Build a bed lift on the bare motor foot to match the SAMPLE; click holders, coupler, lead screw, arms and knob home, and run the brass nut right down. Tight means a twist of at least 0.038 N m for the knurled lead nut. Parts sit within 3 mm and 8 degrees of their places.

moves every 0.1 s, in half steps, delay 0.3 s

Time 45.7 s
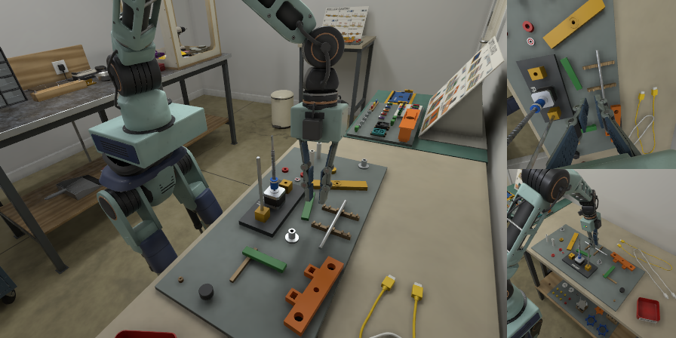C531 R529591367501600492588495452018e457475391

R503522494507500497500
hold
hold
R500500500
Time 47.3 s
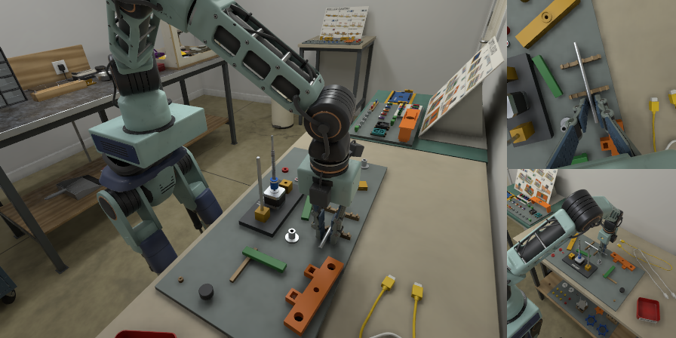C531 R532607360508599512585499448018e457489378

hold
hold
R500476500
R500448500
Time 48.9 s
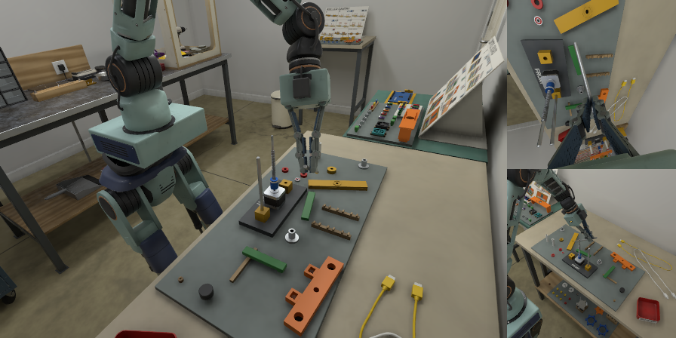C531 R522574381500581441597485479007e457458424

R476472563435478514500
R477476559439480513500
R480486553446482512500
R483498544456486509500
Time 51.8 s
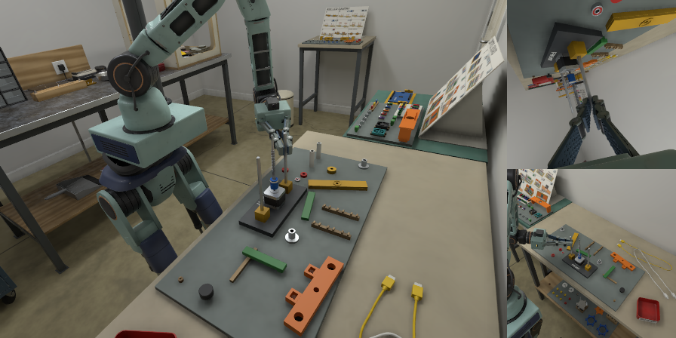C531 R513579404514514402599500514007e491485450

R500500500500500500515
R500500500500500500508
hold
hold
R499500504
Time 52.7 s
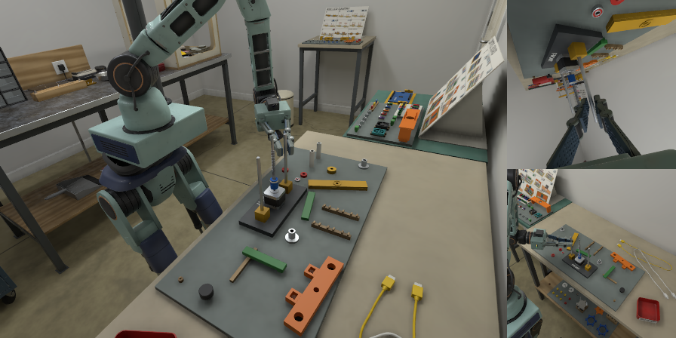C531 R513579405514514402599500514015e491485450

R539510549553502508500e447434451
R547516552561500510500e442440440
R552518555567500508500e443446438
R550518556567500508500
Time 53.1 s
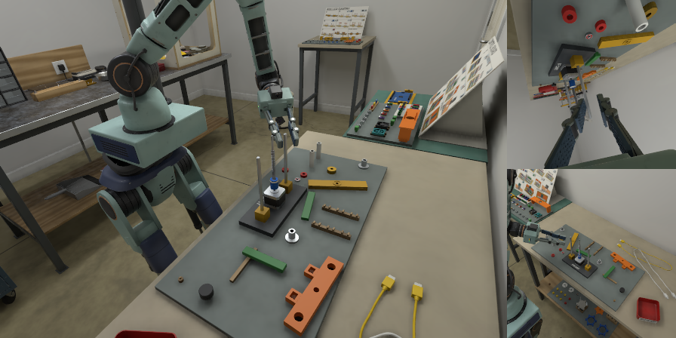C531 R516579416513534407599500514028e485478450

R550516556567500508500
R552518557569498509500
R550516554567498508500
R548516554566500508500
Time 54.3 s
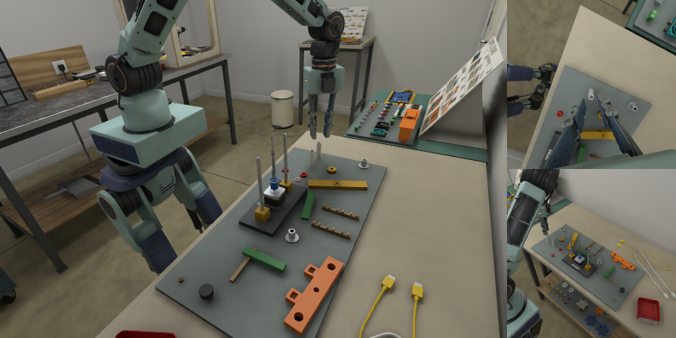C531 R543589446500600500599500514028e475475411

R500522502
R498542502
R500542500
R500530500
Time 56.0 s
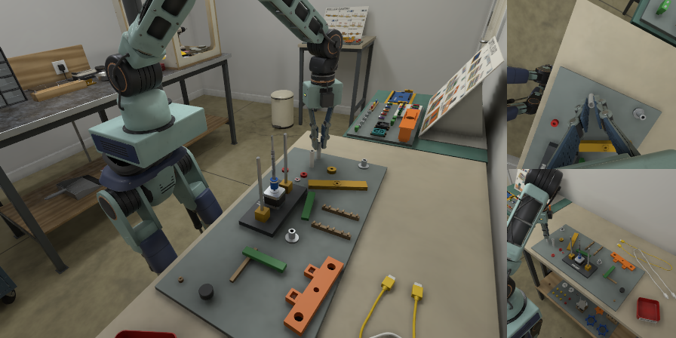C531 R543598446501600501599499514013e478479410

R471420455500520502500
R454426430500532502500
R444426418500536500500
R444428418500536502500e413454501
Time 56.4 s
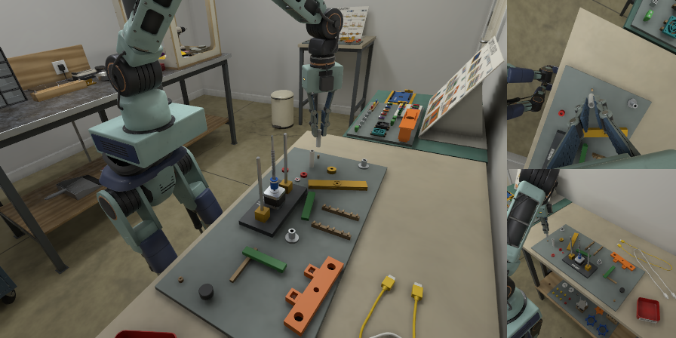C531 R541585444501600501599499511013e471472411

R444430418500538502500
R444430416502538502500
R446430421502536502500
R451436426499534504500
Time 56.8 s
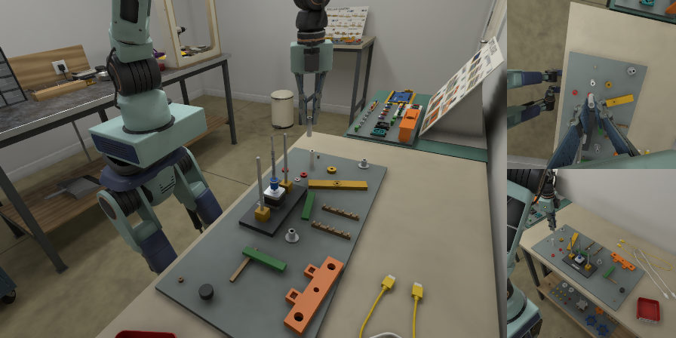C531 R531568428502600500599498486013e452460411

R456450432499532504500
R462468444500526502500
R477498464500516500500
R492520485
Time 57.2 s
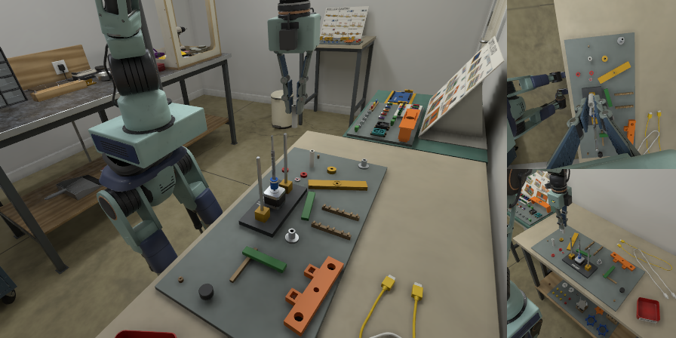C531 R519553410501600500591499459013e436452418

R499520496
hold
hold
hold
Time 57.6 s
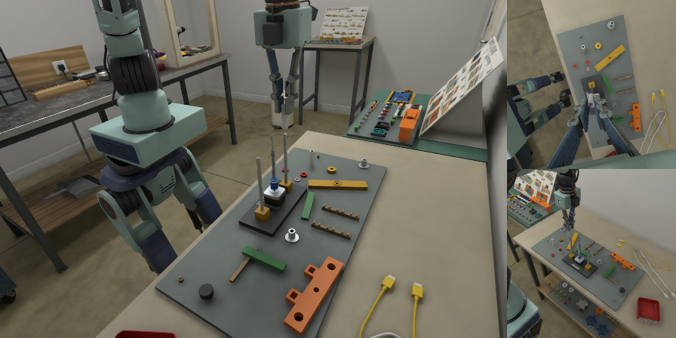C531 R514551402501600501585499448013e432451420

R502504498
R500508498
R500510500
R500508500
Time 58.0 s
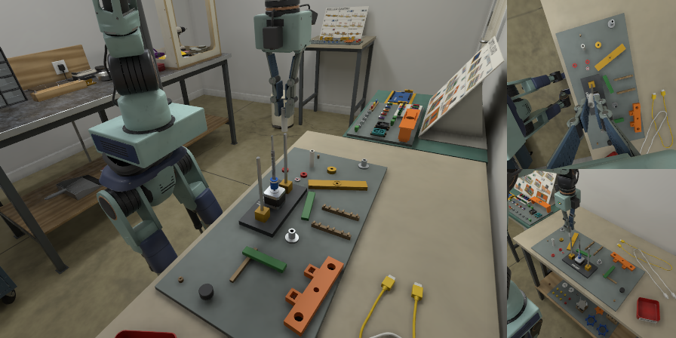C531 R514552402501600500585499448013e432451419

R500508500
R500510500
hold
hold
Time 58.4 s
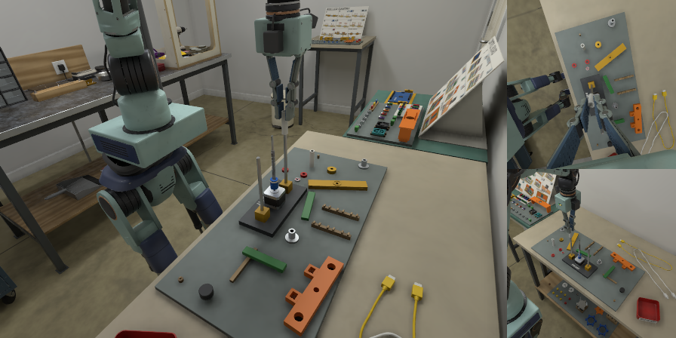C531 R514554402501600500585499448013e433451419

R500500500
hold
R500504500
R500522500
R500542500
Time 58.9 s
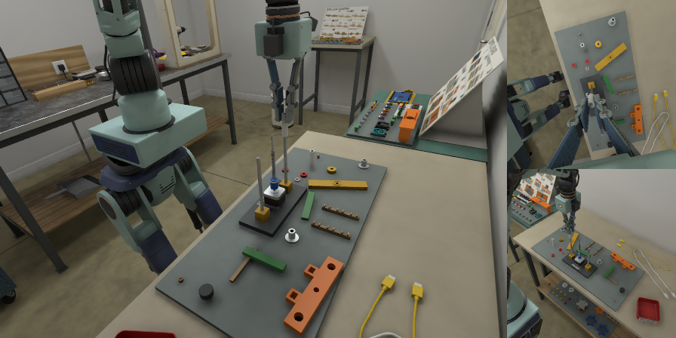C531 R514555402501600500585499448013e433452418

R500562500
R500574498
R500580500498502500500
R500580500
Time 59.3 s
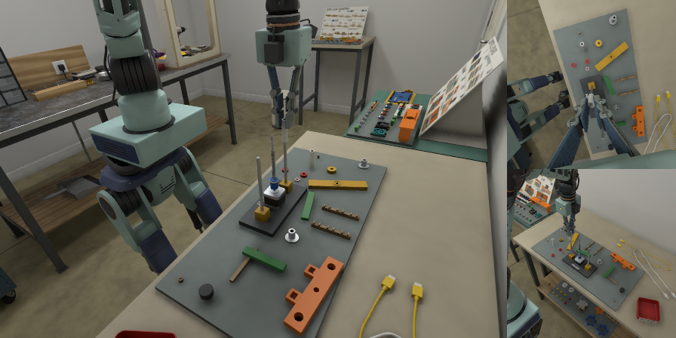C531 R514562402501600500585499448013e436454414

R500574500
R500566500
R500550500
R500532500
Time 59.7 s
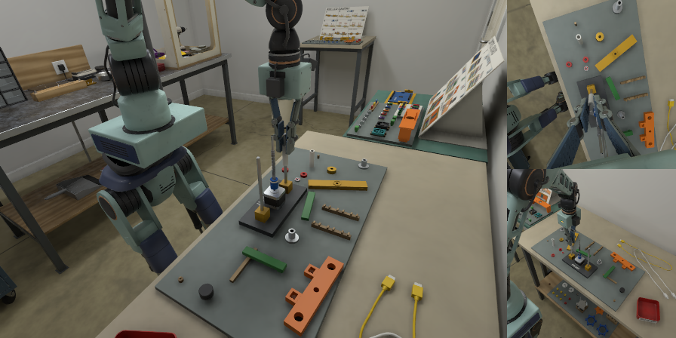C531 R514577402500600500585500447013e441457408

R498516500e504508486
Re500504490
hold
hold
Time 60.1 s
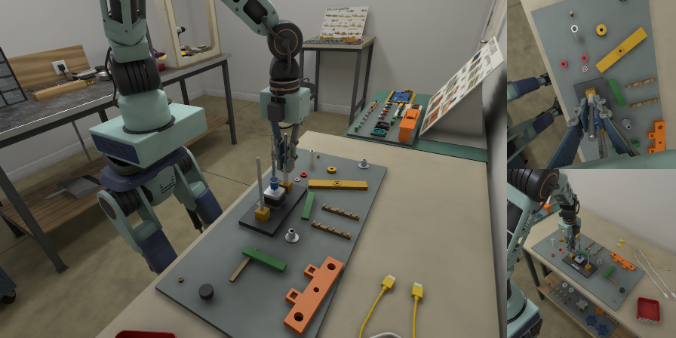C531 R514589402501600500585499447013e446461403

R500502500
R500500500500500500515
R500500500500500500508
hold
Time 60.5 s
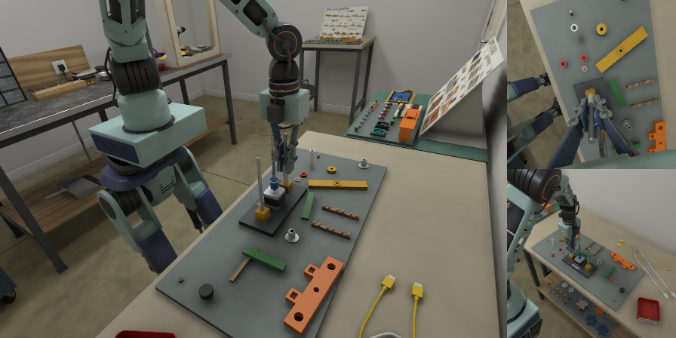C531 R514589402501600500585499447013e446461403

hold
R500496500
R500476500
R500452500
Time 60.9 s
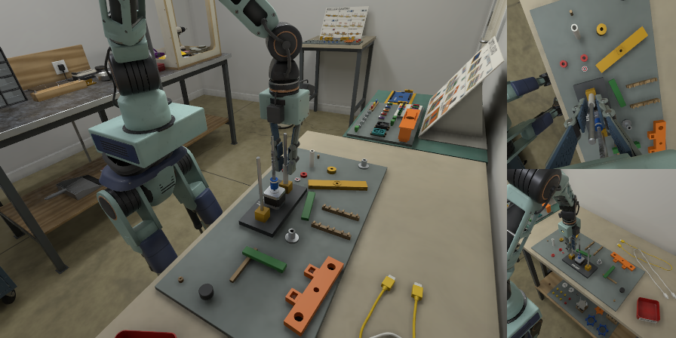C531 R514589402501600500585499447021e446461403

R500426500
R502408500
R503398507
R508400515500500502507
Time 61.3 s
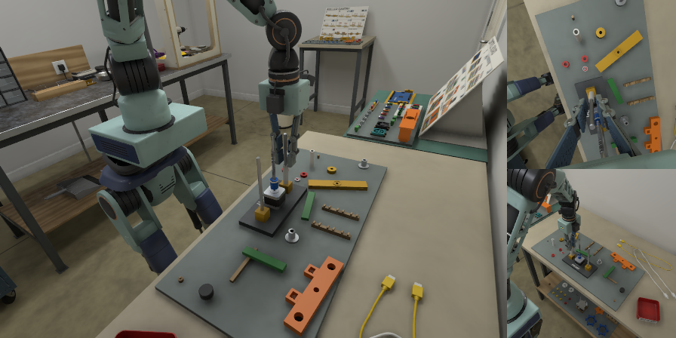C531 R514579402501600500585499447021e442458407

R524420538
R545448564
R554486579
R558516584502500500500
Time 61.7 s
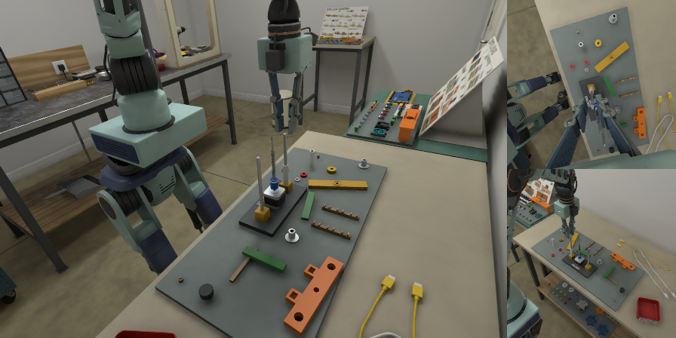C531 R516558406501600499585498447027e436452417

R556538580
R551554573
R543572563
R531586545
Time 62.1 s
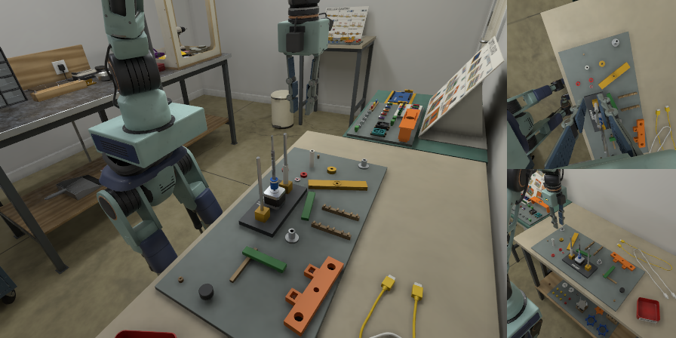C531 R528560423500600500585500447028e447456415

R518592525
R508590511e545536481
R502572502e531530483
R500552500e522520491
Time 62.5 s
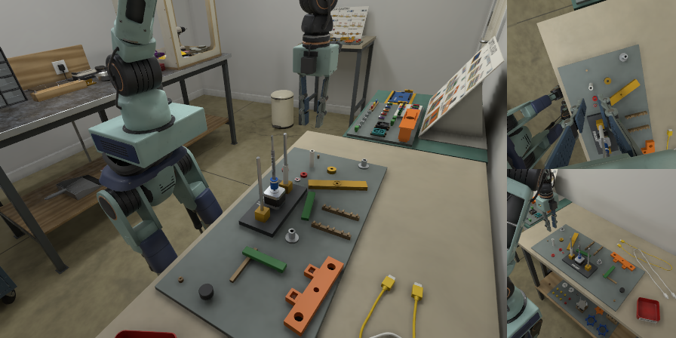C531 R535575433500600500585500447028e459462414

R500526500e510508498
Re502502500
hold
hold
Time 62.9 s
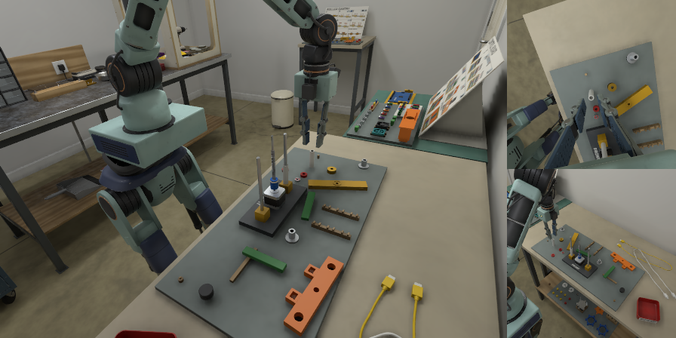C531 R536589434500600500585500447028e467469411

R500522500
R500542500
R500542500
R500528500
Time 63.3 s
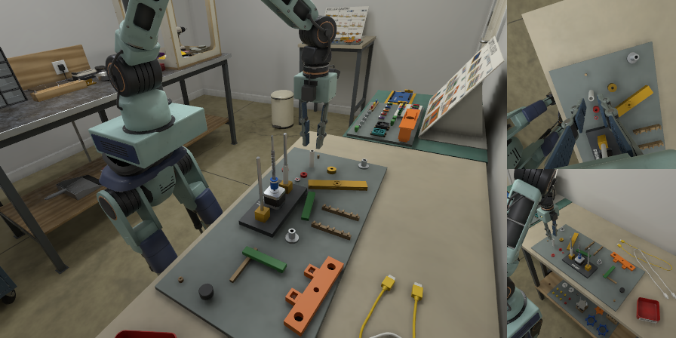C531 R536591434501600500585499447028e468470410

R500516500
hold
R500500500
R500498500500500500472
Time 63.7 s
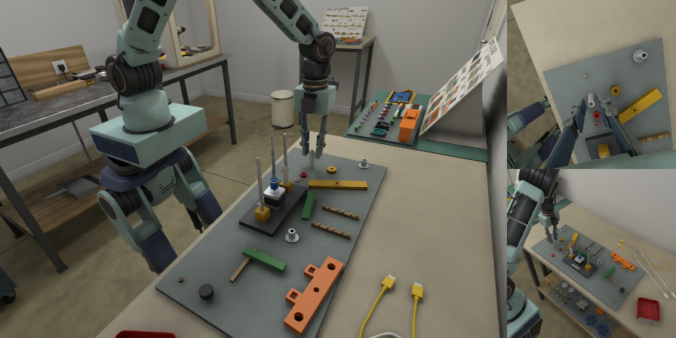C531 R536598434501600500585500447028e471472410

hold
R500500500
hold
hold
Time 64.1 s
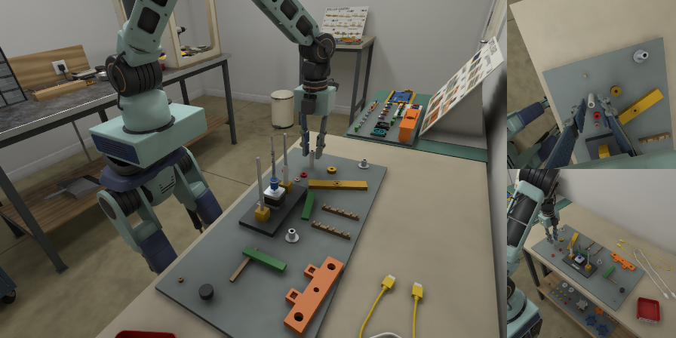C531 R536598434501600500585500447019e471473410

hold
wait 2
R500476500
R500450500
R500424500
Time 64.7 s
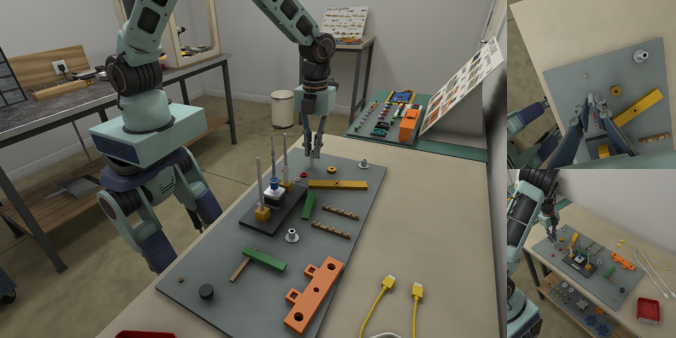C531 R536598434501600500585500447013e471473410

R500406498
R497386495
R488380486
R474386461
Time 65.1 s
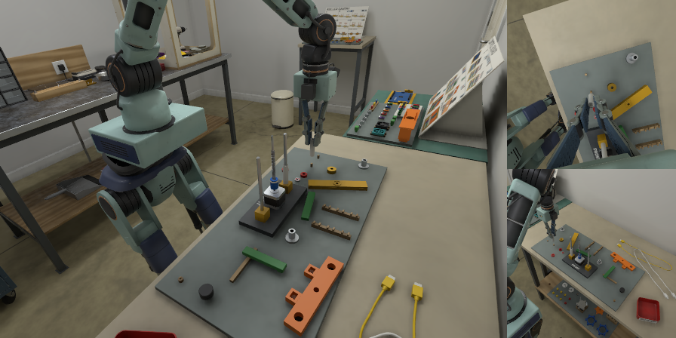C531 R536583434501600500585499447013e464466412

R459404437
R446426417e424470504
R438446403e428474507
R433458398
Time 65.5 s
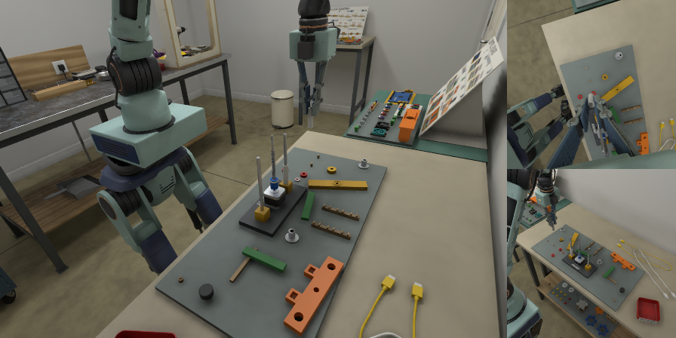C531 R532561428502600500585499447013e452459415

R431460396
R433460396
R431462394
R433470398
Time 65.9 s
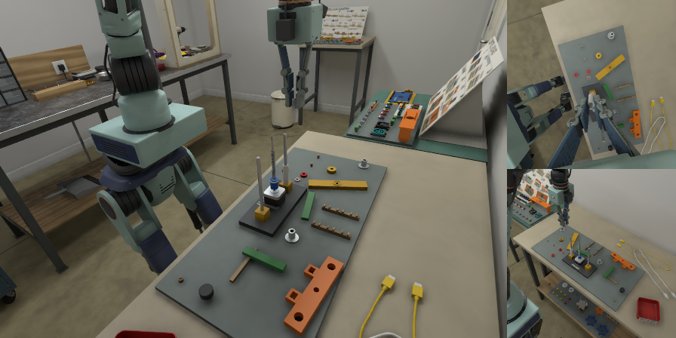C531 R517548405502600500585499447013e433451420

R436480401
R453516428
R469550453
R485556477
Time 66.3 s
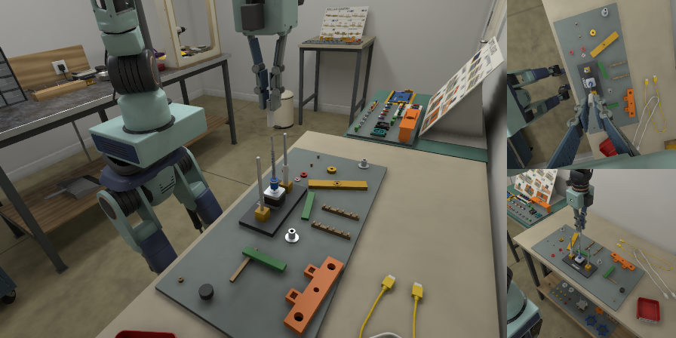C531 R504541385502600500585499447013e427449424

R497540493
R500522500
hold
R500500500
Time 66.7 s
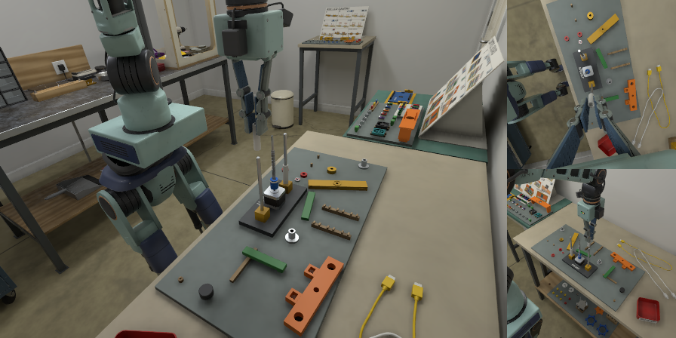C531 R498550376501600500585500447013e426450419

hold
R500500500
R500504500
R500508500500498500500
R500510500
R500508500
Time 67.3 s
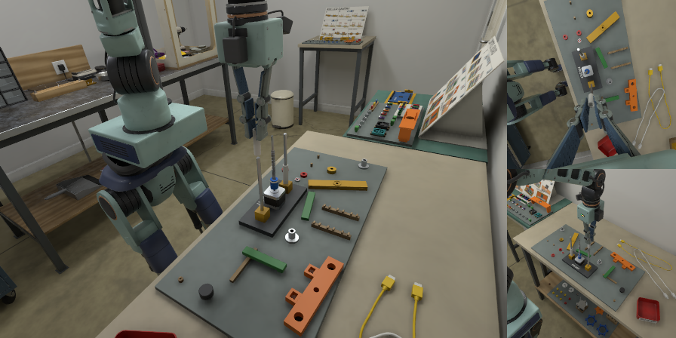C531 R498552376501600500585499447013e427451418

R500508500
R500510500
hold
hold
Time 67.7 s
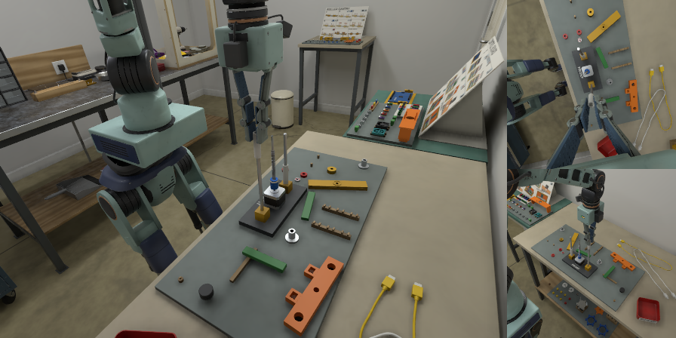C531 R498554376501600500585499448013e427451417

hold
R500520500
R500544500e503510470
R500564500
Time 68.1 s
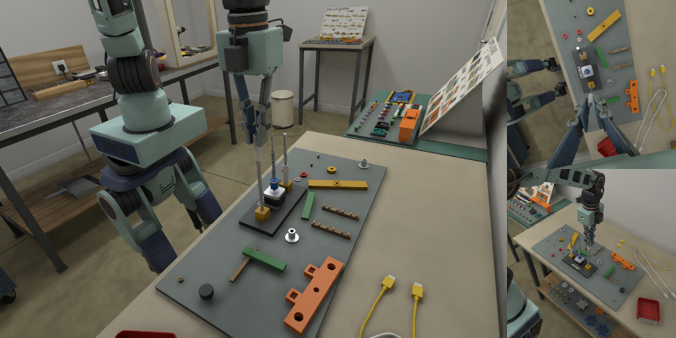C531 R498555376501600500585499448013e427451417

R498574498
R500580500500500500500
R500580502
R500576500
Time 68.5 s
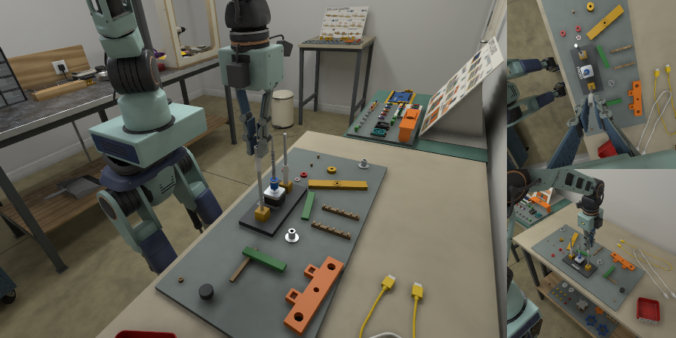C531 R498563376500600500585500448013e428453411

R500568500
R500550500
R498534502
R498516500
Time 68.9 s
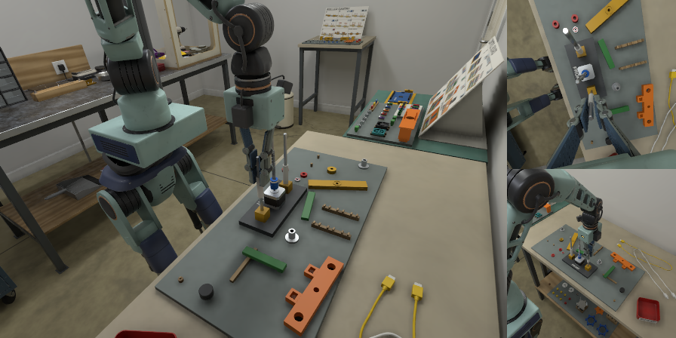C531 R498581376500600500585500448013e432458402

hold
hold
R500500500
R498500500500500500514
